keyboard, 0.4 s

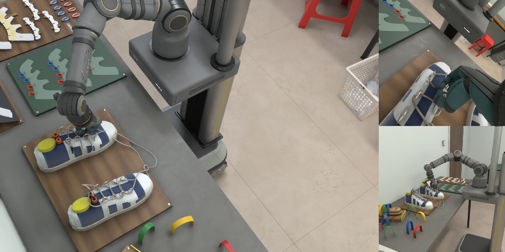R -222 1201 747, -37 92 -11, 78 37 51, 0, tips 14 31 90, 16 45 92, 5 37 55. Base. Camera 2103, 8 83 55, 100 -9 0

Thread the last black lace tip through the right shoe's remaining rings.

> a10 f7 w12 i3 e1 j2
